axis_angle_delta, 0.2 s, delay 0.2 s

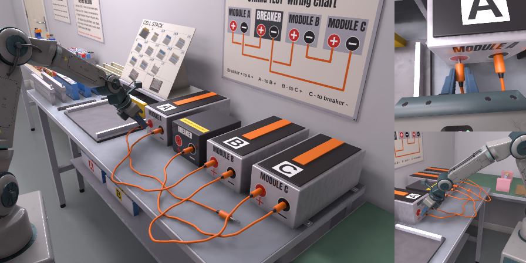R 577 301 918, 55 10 -83, 19 -98 1, 17. Camera 210 -850 1451, 42 80 -43, 88 -47 0

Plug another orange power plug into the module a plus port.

position: 1.9 0.5 0.0; rotation: 0.53 -0.74 0.40 0.5; gripper: 0.0
